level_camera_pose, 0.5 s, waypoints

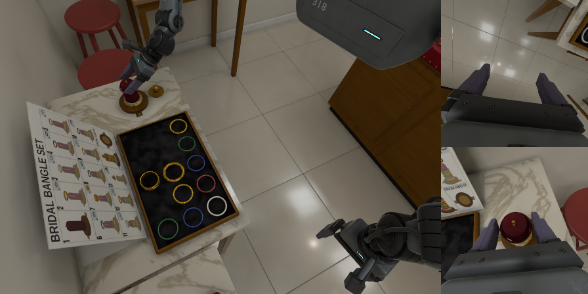R -315 719 665, -69 65 -32, -41 0 91, 66. L 302 601 68, -5 100 1, -59 -3 81, 94. Base. Camera 829, 4 87 49, 100 -5 0
R421680416431565468459500591066 L575650267495600501441497581094 B500500500

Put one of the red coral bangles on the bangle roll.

R421694416431565469459500591061 L576650267
